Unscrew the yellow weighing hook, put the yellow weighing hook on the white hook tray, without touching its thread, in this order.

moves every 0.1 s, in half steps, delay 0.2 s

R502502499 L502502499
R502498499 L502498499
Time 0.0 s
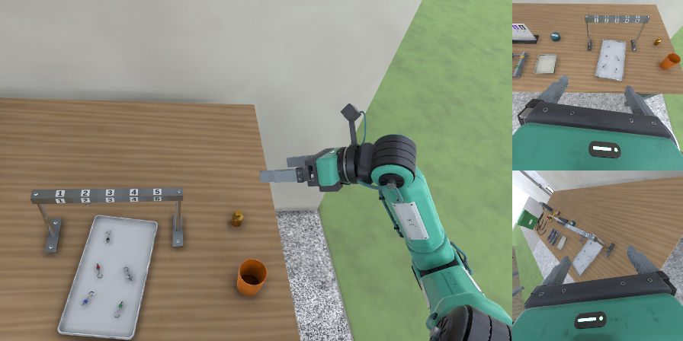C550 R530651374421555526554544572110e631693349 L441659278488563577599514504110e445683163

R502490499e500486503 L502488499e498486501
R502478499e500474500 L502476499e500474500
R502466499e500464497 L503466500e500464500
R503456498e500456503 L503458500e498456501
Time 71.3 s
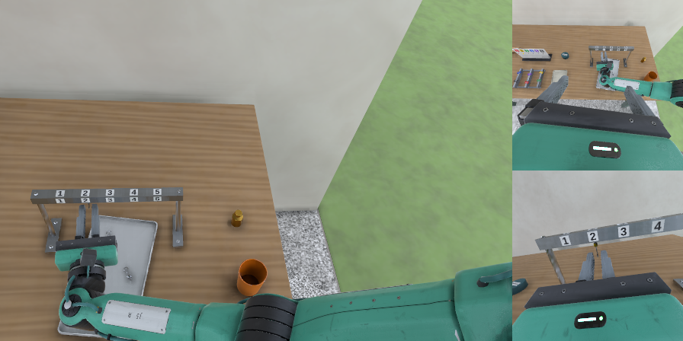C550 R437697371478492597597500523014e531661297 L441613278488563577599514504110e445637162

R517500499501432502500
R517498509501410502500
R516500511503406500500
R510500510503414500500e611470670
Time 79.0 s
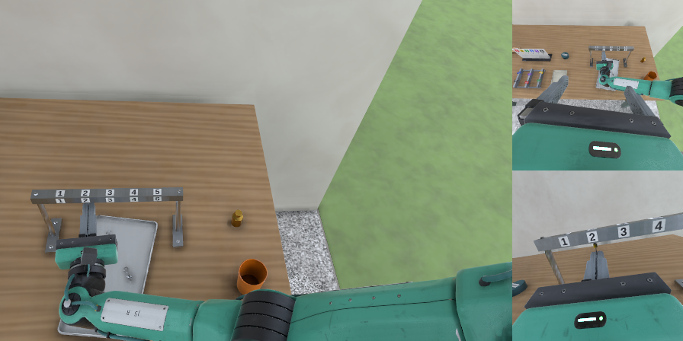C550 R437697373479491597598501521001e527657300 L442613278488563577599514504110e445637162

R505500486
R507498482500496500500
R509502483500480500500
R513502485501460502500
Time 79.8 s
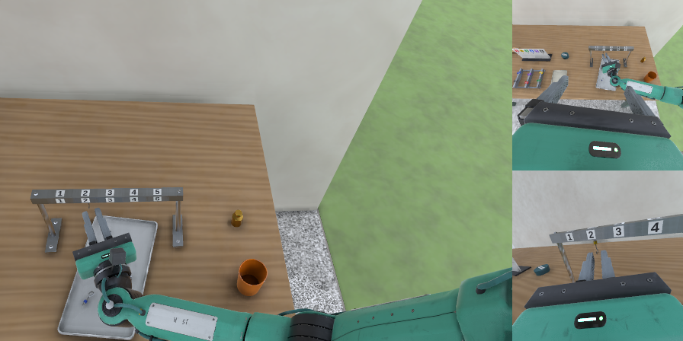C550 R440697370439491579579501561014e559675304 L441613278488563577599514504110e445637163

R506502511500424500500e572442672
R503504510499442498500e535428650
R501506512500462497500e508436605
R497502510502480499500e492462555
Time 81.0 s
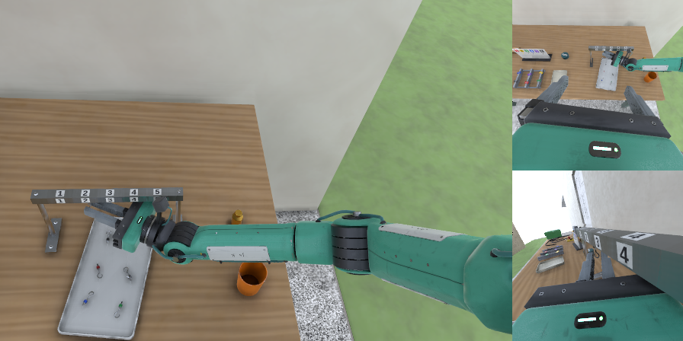C550 R436697373404491527527500596014e571661343 L441613278488563577599514504110e445637162

hold
R503500500500500500486
hold
R500502500
hold
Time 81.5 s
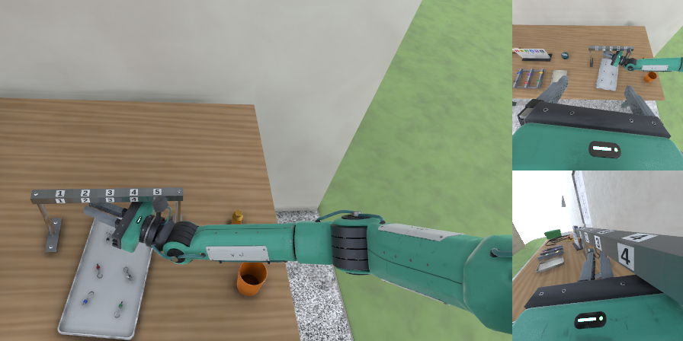C550 R436697372404491527527500596001e571661343 L441613278488563577599514504110e445637162

R500500500500508500500
R500500500500528500500
R498498501501550502500
R500498503501570502500
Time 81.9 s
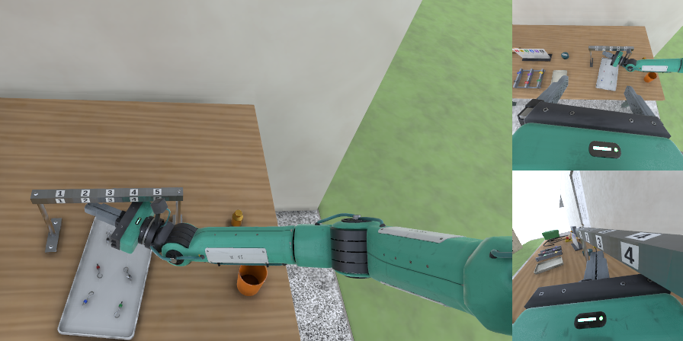C550 R436697373409491540540500592001e571665337 L442613278488563577599514504110e445637162

R502500506500582500500
R503502508500590500500
R505506506500590500500
R504506502499574498500
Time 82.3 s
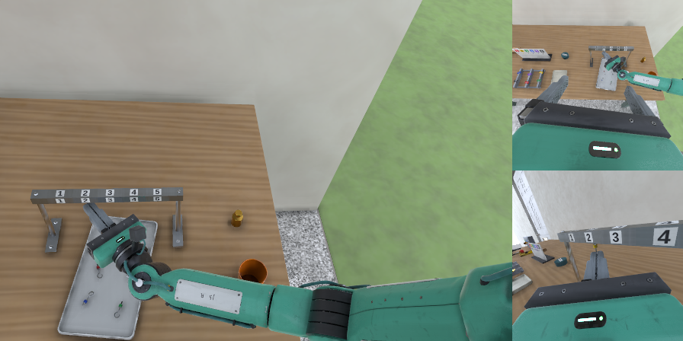C550 R436697373448491585585501552001e553672305 L441613277488563577599514504110e445637162

R503506500499554498500
R503506500499528498500
R503506500499510498500
hold
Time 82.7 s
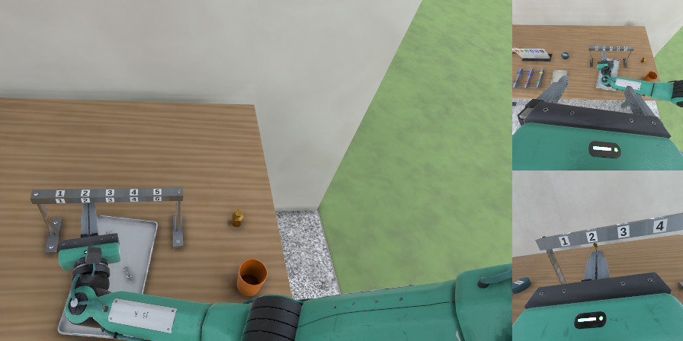C550 R437697373479490597598500521001e528658300 L441613278488563577599514504110e445637163

hold
R502504499499500498513
R502502496
R505500486
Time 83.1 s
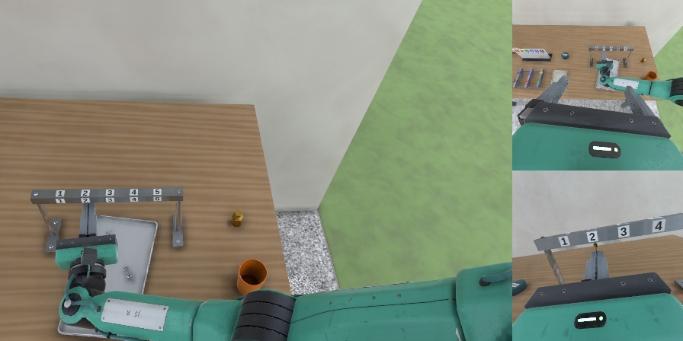C550 R437697373479491597598500521014e527657300 L441613278488563577599514504110e445637162

R508498481498496501500
R511502481500478500500
R512500486501458502500e607574485
R516500498501436502500
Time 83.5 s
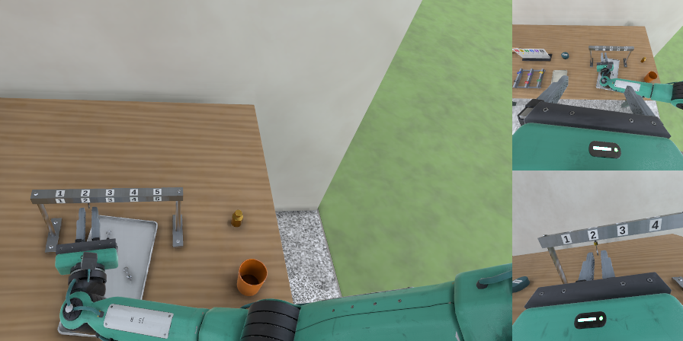C550 R437697370473492596596500527014e535664297 L441613278488563577599514504110e445637162

R519496508501414502500
R516498511503406500500
R510500510502412499500e623482668
R505504509500424500500e577442681
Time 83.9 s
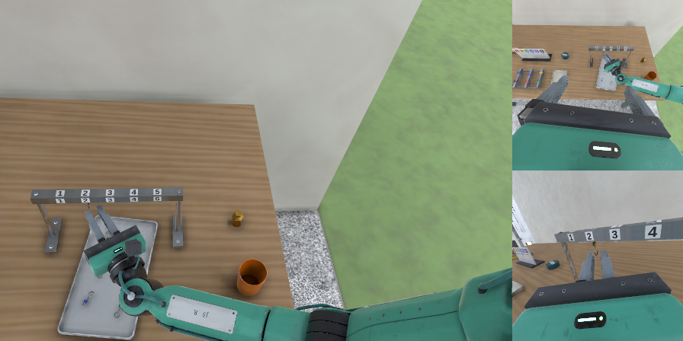C550 R440696370427490567567500574014e567676310 L442613278488563577599514504110e445637162

R503504510499440498500e538428657
R503506513500460497500
R497502510502480499500
R492502506500492500500
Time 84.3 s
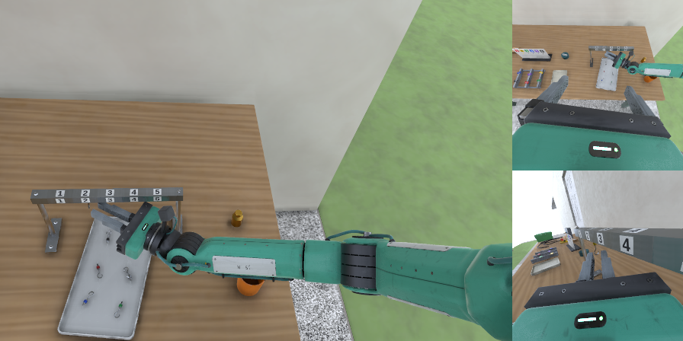C550 R441697372405491530530500595014e576664340 L441613278488563577599514504110e445637162

R488500504
R485500504500500500500
R486500501
R488500497
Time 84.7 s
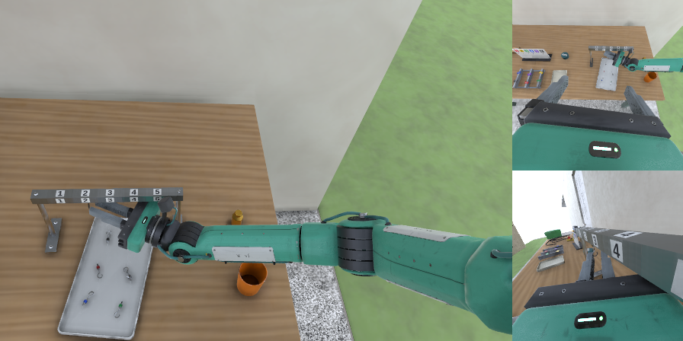C550 R438697373404491527527500596014e573662342 L441613278488563577599514504110e445637163

R492500499
hold
hold
hold
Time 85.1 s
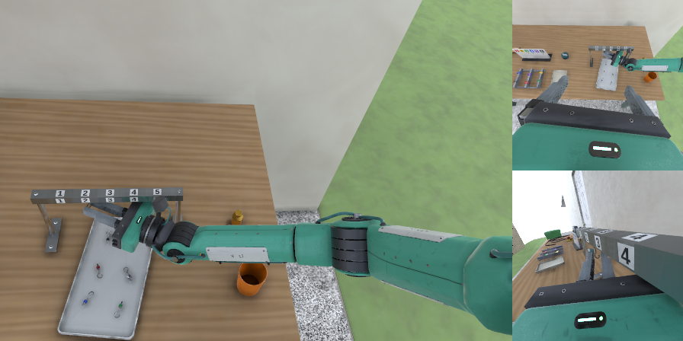C550 R436697373404491527527500596014e571662342 L441613278488563577599514504110e445637162

R503500500500500500486
hold
R503502500
hold
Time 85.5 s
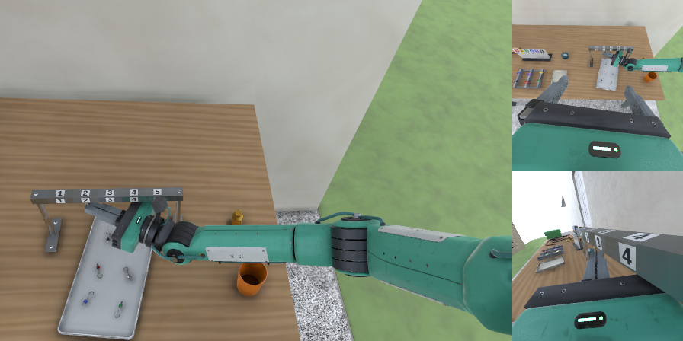C550 R436697372404491527527500596001e571662342 L441613278488563577599514504110e445637162

R500500500500508500500
R500500500500528500500
R498498501501550502500
R501498504501570502500e446558349
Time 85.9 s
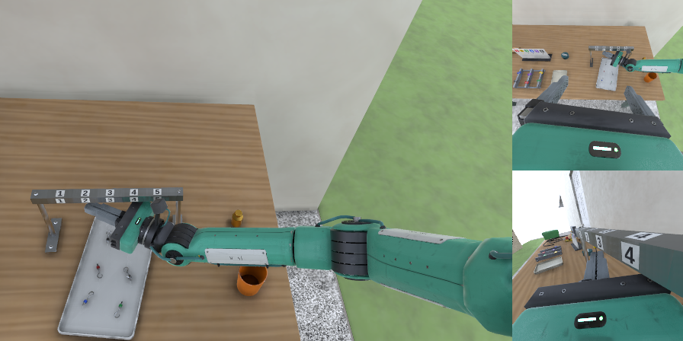C550 R436697373407491535535500594001e571665336 L442613278488563577599514504110e445637162

R504500505501582502500
R505502506500590500500
R504504505499590498500
R504506502499576498500
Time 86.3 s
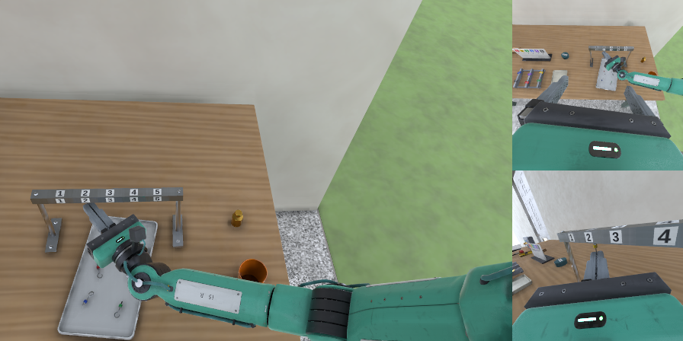C550 R436697373441491580580501560001e553672306 L441613278488563577599514504110e445637162

R503506500499554498500 L502502503
R503506500499528498500
hold
hold
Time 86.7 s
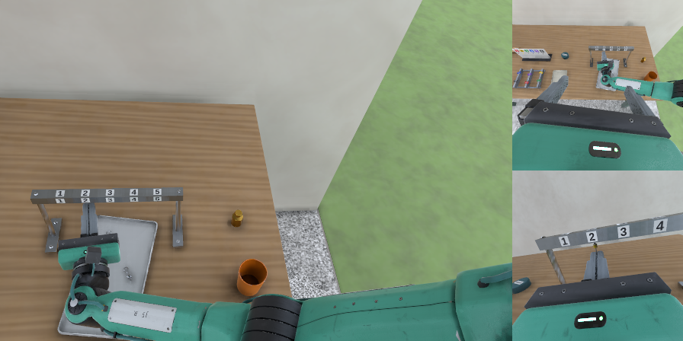C550 R437697373479491597598501521001e528658300 L441613278488563577599514504110e445637163

R503506500499500498500 L504500502
hold
hold
R502504499500500500513 L503502500
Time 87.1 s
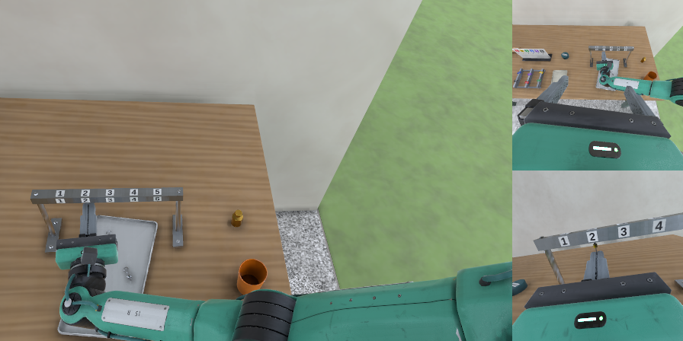C550 R437697373479491597598500521001e527657300 L441613278488563577599514504110e445637162

R504502495
R505500486
R508498481500496500500
R511502481500478500500
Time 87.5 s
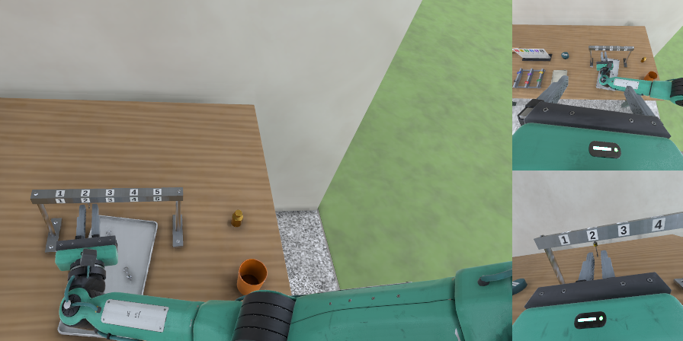C550 R437697372479491597598500521014e528659299 L441613278488563577599514504110e445637162

R515502486500458500500
R516500498501436502500
R516496508501414502500
R516498511501408502500e655524625
